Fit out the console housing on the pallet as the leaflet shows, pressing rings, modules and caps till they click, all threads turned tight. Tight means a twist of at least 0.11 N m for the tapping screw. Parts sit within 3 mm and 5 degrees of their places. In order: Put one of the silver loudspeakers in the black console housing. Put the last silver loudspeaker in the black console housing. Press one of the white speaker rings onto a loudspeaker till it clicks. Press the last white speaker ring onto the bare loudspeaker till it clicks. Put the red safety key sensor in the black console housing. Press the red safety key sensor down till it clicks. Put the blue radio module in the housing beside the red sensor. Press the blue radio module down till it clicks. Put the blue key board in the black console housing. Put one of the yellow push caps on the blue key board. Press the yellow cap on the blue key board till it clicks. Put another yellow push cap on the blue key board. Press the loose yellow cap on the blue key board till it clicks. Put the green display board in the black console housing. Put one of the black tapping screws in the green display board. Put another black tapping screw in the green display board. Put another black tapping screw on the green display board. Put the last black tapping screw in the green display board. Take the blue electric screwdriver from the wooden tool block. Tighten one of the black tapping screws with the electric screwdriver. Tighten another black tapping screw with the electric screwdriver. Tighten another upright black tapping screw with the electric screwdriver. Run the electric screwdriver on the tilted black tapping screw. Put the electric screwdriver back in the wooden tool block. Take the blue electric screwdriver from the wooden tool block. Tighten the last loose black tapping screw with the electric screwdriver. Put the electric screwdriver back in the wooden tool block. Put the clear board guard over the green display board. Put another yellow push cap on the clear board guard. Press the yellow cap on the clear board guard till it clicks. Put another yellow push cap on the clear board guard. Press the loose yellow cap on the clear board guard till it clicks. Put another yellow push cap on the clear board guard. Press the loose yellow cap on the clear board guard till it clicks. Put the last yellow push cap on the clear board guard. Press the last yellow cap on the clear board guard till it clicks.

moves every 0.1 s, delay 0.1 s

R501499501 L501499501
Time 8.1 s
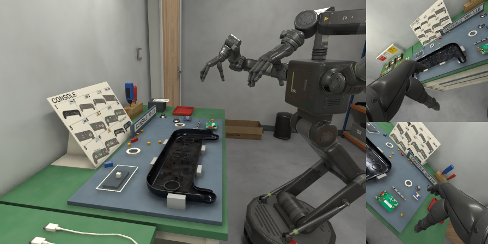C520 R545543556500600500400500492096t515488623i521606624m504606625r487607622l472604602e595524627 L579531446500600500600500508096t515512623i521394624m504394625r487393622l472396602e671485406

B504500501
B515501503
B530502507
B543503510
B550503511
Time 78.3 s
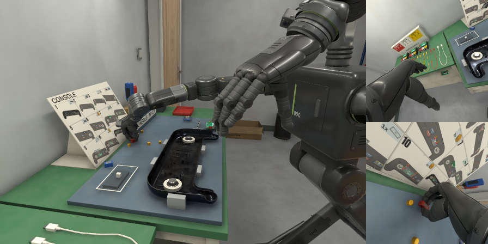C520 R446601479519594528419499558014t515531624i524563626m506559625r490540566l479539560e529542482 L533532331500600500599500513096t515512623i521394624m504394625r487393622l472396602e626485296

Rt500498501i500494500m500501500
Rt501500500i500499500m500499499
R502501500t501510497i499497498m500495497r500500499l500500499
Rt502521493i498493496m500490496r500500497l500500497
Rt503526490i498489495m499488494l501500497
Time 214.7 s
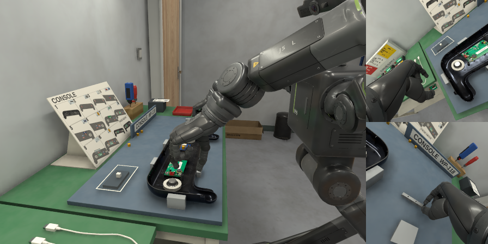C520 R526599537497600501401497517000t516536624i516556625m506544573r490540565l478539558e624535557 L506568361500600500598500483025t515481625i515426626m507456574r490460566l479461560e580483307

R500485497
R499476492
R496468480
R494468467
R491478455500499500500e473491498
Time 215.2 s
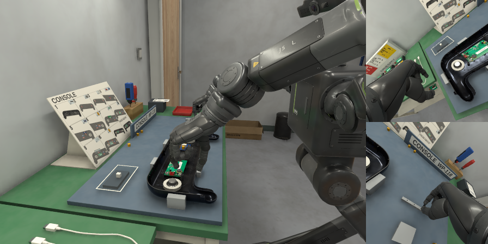C520 R525591534497600501401497517000t515536624i516556625m506544573r490540565l478539558e624534557 L506568361500600500598500483025t515481625i515426626m507456574r490460566l479461560e580483307

R490490447e465490496
R489498443500499499500e459492494
R489500443i500499500e456492492
R489500443500499500500e452492487
R490500444
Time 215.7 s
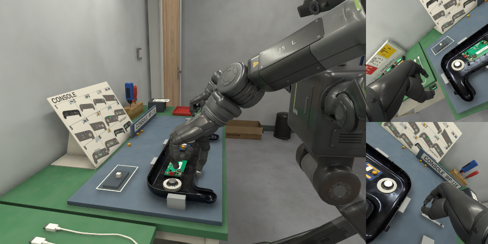C520 R520586508498600501401498516000t515536624i516556625m506544573r490540565l478539558e606529555 L506568361500600500598500483025t515481625i515426626m507456574r490460566l479461560e580483307

R490499443500499500500
R490500443
R490500443500498500500
R490500443e451495466
R490499444e454496464
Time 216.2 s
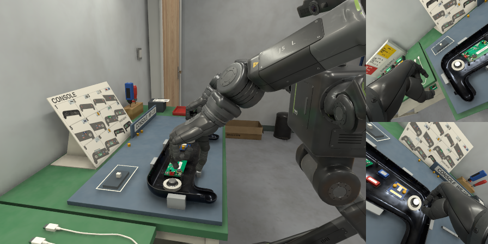C520 R515586480498600501401497514000t515536624i516556625m506544573r490540565l478539558e581527544 L506568361500600500598500483025t515481625i515426626m507456574r490460566l479461560e580483307

R490499444e456497460
R491500443499499500500e460498458
R491499444
R491499444
R491499444500499500500
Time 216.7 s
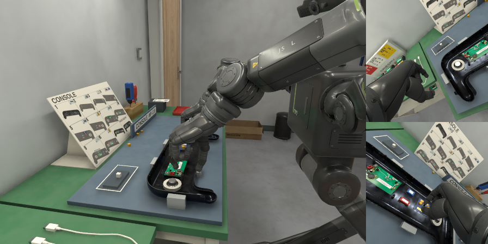C520 R509586449498600501401498512000t515536624i516556625m506544573r490540565l478539558e556525518 L506568360500600500598500483025t515481625i515426626m507456574r490460566l479461560e580483307

R491499444
R491499444500499501500
R491499444500499501500
R491501446
R492511452499499500500
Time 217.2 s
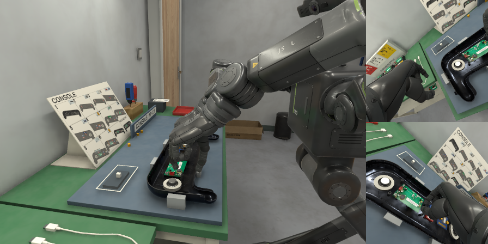C520 R504586423498600501401497511000t515536624i516556625m506544573r490540565l478539558e547526497 L506568360500600500598500483025t515481625i515426626m507456574r490460566l479461560e580483307

R494522461e493523461
R497527477500499501500t499501500e497532478
R499524490e499533489
R500514499e500520497
Rt500502500
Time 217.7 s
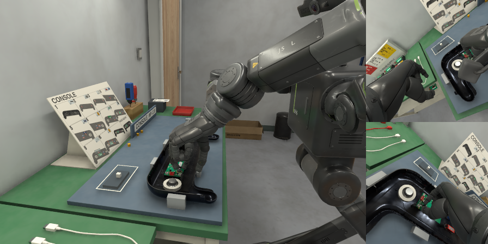C520 R501596406498600501400497510000t515536624i516556625m506544573r490540565l478539558e544537481 L506568360500600500598500483025t515481625i515426626m507456574r490460566l479461560e580483307

hold
hold
Ri500498500
hold
hold
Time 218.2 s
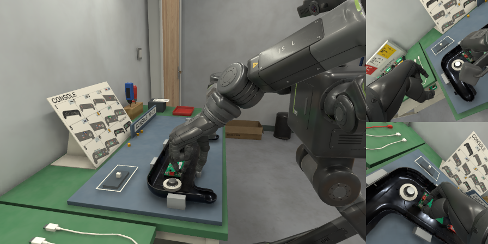C520 R501597406497600501401497510000t515536625i516556626m506544573r490540565l478539558e544539481 L506568360500600500598500483025t515481625i515426626m507456574r490460566l479461560e580483307

hold
hold
Rt501502499
R502499502
hold
hold
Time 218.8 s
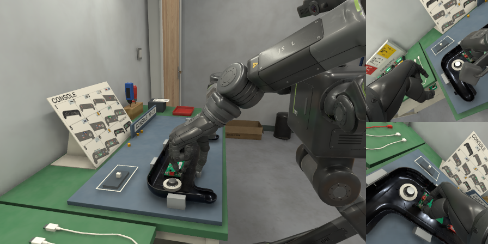C520 R501597406497600501401497510000t515536624i516556626m506544572r490540565l478539558e544539481 L506568360500600500598500483025t515481625i515426626m507456574r490460566l479461560e580483307

hold
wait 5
R501500501499500498500e501505501
R501501501498500497500e501510501
R501501501e501512501
R501501501500500499500e501511499
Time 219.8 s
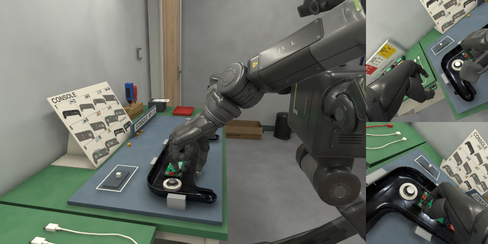C520 R502598406499600500400499510000t515536624i516556626m506544572r490540565l478539558e544541482 L506568360500600500598500483025t515481625i515426626m507456574r490460566l479461560e580483307

hold
hold
hold
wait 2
R501500501
R501501501
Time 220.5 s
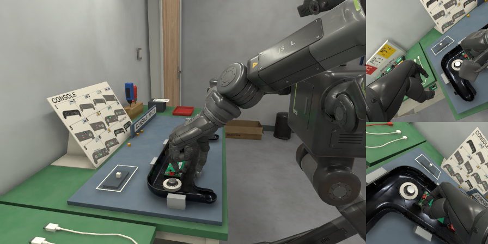C520 R502598406500600500400500510000t515536624i516556626m506544572r490540565l478539558e544543482 L506568360500600500598500483025t515481625i515426626m507456574r490460566l479461560e580483307

hold
R501501500
hold
hold
hold
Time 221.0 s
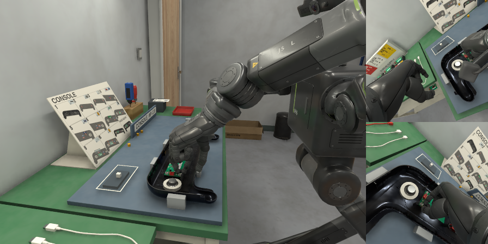C520 R502599406500600500400500510000t515537624i516556626m506544572r490540565l478539558e544544481 L506568360500600500598500483025t515481625i515426626m507456574r490460566l479461560e580483307

hold
hold
R501498501
hold
R501497501
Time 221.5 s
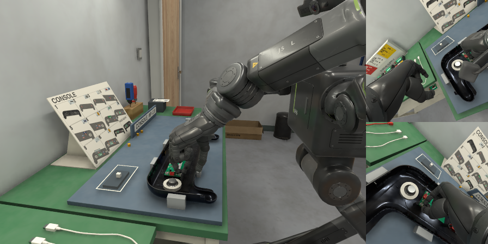C520 R502599406500600500400500510000t515537624i516556626m506544572r490540565l478539558e544544481 L506568360500600500598500483025t515481625i515426626m507456574r490460566l479461560e580483307

R501497501
hold
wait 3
R501499502
R501500502
R501501501
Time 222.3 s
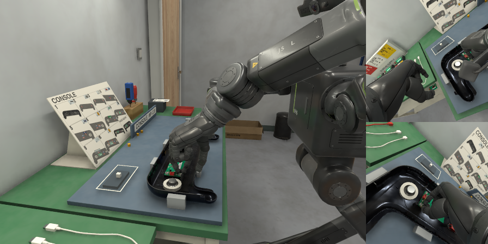C520 R502599406500600500400500510000t515537624i516556626m506544572r490540565l478539558e544543482 L506568360500600500598500483025t515481625i515426626m507456574r490460566l479461560e580483307

hold
hold
hold
hold
hold
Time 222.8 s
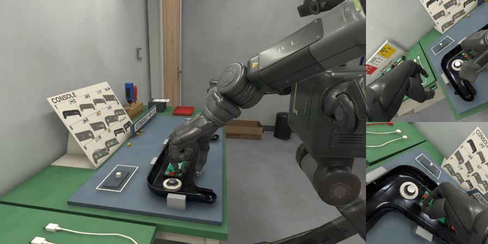C520 R502599406500600500400500510000t515537624i516556626m506544572r490540565l478539558e544544482 L506568360500600500598500483025t515481625i515426626m507456574r490460566l479461560e580483307

R501500501
R501501501
hold
hold
hold
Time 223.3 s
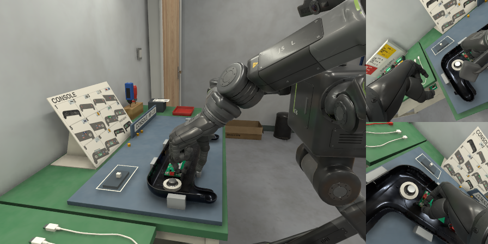C520 R502599406500600500400500510000t515536624i516556626m506544572r490540565l478539558e544544482 L506568360500600500598500483025t515481625i515426626m507456574r490460566l479461560e580483307

hold
hold
Rt500501500i500499500
Rt500501500i500501500
Rt500499500
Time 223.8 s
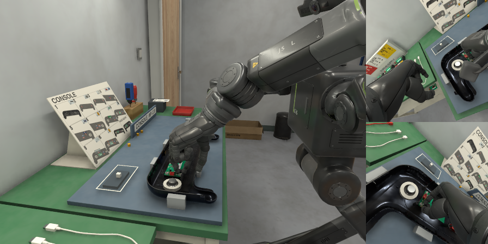C520 R502599406500600500400500510000t515536624i516556626m506544572r490540565l478539558e544544482 L506568360500600500598500483025t515481625i515426626m507456574r490460566l479461560e580483307

Rt500498500i500502500
Rt500497500i500503500
Rt500497500i499504500
Ri499505500
Rt501500500
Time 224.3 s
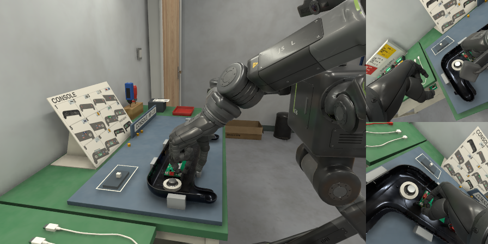C520 R502599406500600500400500510003t515533625i516558625m506544573r490540565l478539558e544544482 L506568360500600500598500483025t515481625i515426626m507456574r490460566l479461560e580483307

Ri499505501
Rt500501500i499505501
hold
Ri499505501
R500494502t500499500i499507501m500500501
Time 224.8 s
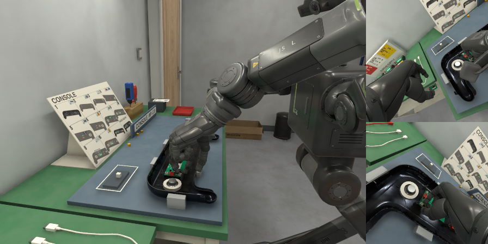C520 R502599406500600500400500510003t515533625i516559625m506544573r490540565l478539558e544544482 L506568360500600500598500483025t515481625i515426626m507456574r490460566l479461560e580483307

R501483503r500500501l500500501
R503476513i499506500
R506476530t500499500i500499500m500500501
R509483546500501500500i501497500
R511490555i501496500l501500500
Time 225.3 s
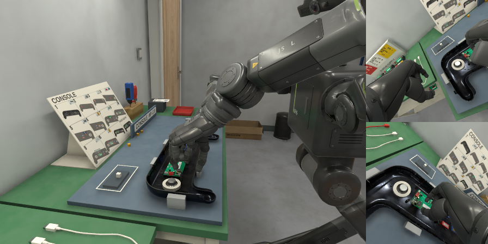C520 R503591414500600500400500510007t515532625i515565626m506544574r490540566l478539559e545540487 L506568360500600500598500483025t515481625i515426626m507456574r490460566l479461560e580483307

R512497558500501500500
R511499558500501500500e520502553
R511499557500501501500
R512499556
R512499557500501500500
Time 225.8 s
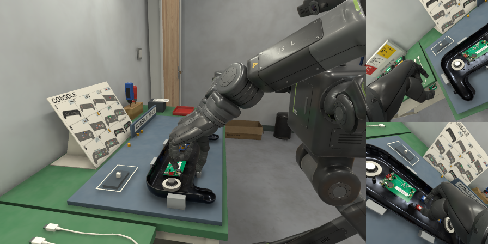C520 R508590442499600500401499512006t515532625i516562626m506544574r491540566l479539559e553538514 L506568361500600500598500483025t515481625i515426626m507456574r490460566l479461560e580483307

R512498558
R511498557500501500500
R511499557
R511499557501501500500
R512499557
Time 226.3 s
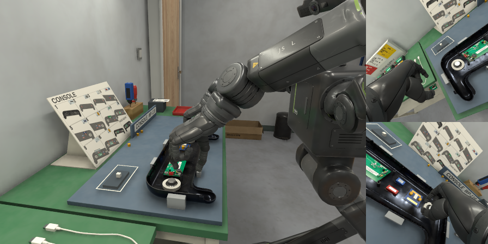C520 R514590474499600500401499513006t515532625i516562626m506544574r491540566l479539559e577537541 L506568361500600500598500483025t515481625i515426626m507456574r490460566l479461560e580483307

R511498557500501500500
R511498558
R511499557500501500500
R511499557
R511499556500501501500
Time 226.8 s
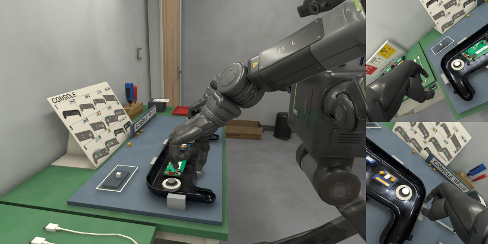C520 R519589499499600500401499514006t515532625i516562626m506544574r491540566l479539559e597537552 L506568361500600500598500483025t515481625i515426626m507456574r490460566l479461560e580483307

R511498556500501501500
R511499556
R510499557500501500500
R510499556
R510499556501501500500
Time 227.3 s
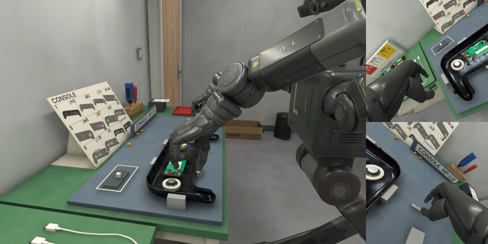C520 R524589528498600500401498516006t515532625i516562626m506544574r491540566l479539559e620536557 L506568361500600500598500483025t515481625i515426626m507456574r490460566l479461560e580483307

R509504544501501501500
R505512527
R502514512
hold
hold
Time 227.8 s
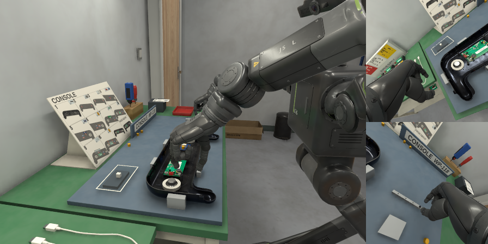C520 R528593544497600500401497517006t515532625i516562626m506544574r491540566l479539559e629536557 L506568361500600500598500483025t515481625i515426626m507456574r490460566l479461560e580483307

hold
hold
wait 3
R498500498
hold
hold
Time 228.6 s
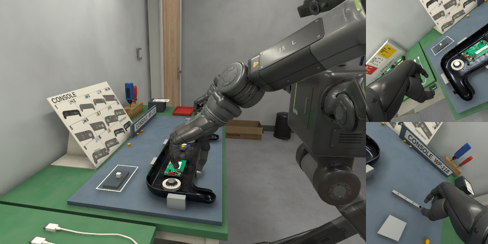C520 R527593544497600500401497517006t515532625i516562626m506544574r491540566l479539559e629536557 L506568361500600500598500483025t515481625i515426626m507456574r490460566l479461560e580483307

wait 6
R500505500
R500511500
R500516501
R500515501500501500500
R500511500
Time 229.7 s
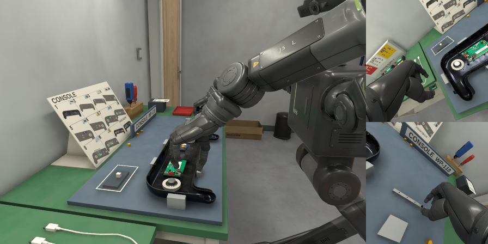C520 R527597544497600500401497517006t515532625i516562626m506544574r491540566l479539559e628536557 L506568361500600500598500483025t515481625i515426626m507456574r490460566l479461560e580483307

R499506500
hold
hold
R500499499
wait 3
Rt500505500i500494500
hold
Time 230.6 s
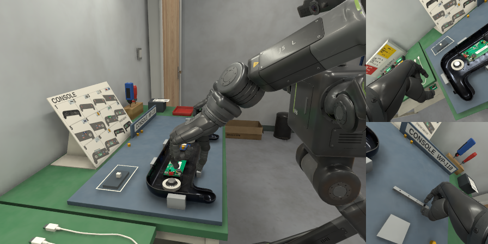C520 R527601544497600500402497518006t515532625i516562626m506544574r491540566l479539559e627537557 L506568361500600500598500483025t515481625i515426626m507456574r490460566l479461560e580483307

Rt500505500i501493500
Rt500505500i501493499
Rt500503500i500498499
Rt500501499i500497499m500500499
Rr500500499l500500499
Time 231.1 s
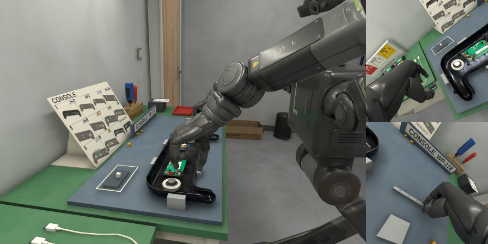C520 R527601544497600500402497518000t515537625i516556626m506544574r491540566l479539559e627537557 L506568361500600500598500483025t515481625i515426626m507456574r490460566l479461560e580483307

hold
R500498500m500500499
R500497500
R500496500
R500495499
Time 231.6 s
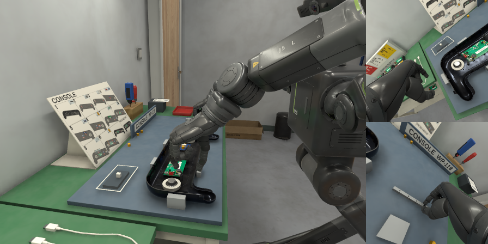C520 R527600544497600500402497518000t515536624i516556626m506544573r491540565l479539558e627537557 L506568361500600500598500483025t515481625i515426626m507456574r490460566l479461560e580483307

hold
hold
hold
hold
hold
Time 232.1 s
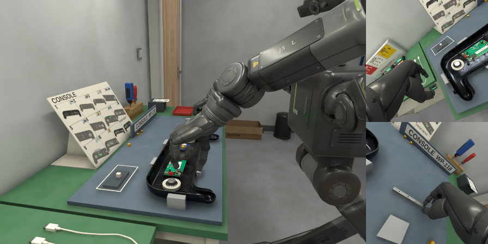C520 R527599544497600500402497518000t515536624i516555626m506544573r491540565l479539558e628537557 L506568361500600500598500483025t515481625i515426626m507456574r490460566l479461560e580483307

hold
R500497500
R500493499
R500485497
R499477493500502500500
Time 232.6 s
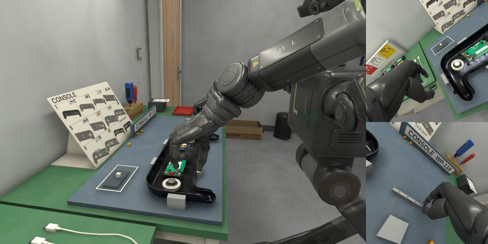C520 R527598544497600500402497518000t515536624i516555626m506544573r491540565l479539558e628536557 L506568361500600500598500483025t515481625i515426626m507456574r490460566l479461560e580483307

R496469482500506499500
R493467469500510499500e481494501
R490477456500513500500
R489489448500516500500
R488499444500518500500
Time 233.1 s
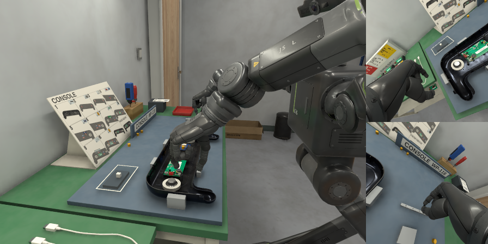C520 R524585530497600500405497532000t515536624i516555626m506544573r491540565l479539558e622534557 L506568361500600500598500483025t515481625i515426626m507456574r490460566l479461560e580483307

R488500443500518500500
R488500443500518500500
R488499444500518499500
R488499444500519499500e430499466
R489499445500518500500t500501500e434499460
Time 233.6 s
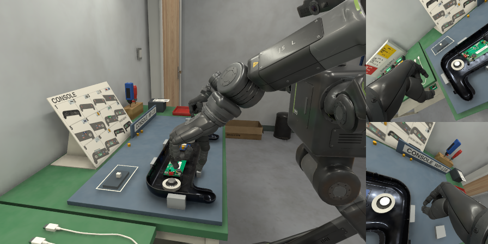C520 R518585502498600501420498559000t515537624i516553626m506544573r491540565l479539558e592536550 L506568361500600500598500483025t515481625i515426626m507456574r490460566l479461560e580483307

R491500454500515500500
R496500475500508500500
Ri500499500
hold
R502499502500500500500t500501500
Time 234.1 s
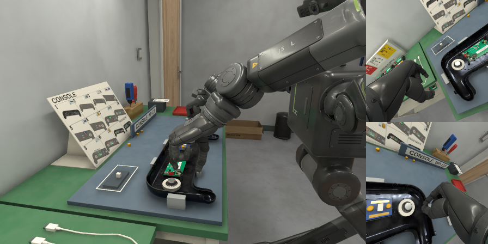C520 R515585487498600502431497572000t515538624i516553626m506544573r491540565l479539558e572536537 L506568360500600500598500483025t515481625i515426626m507456574r490460566l479461560e580483307

hold
Ri500499500
Rt500501500
R500499500i500498499
Rt500502500
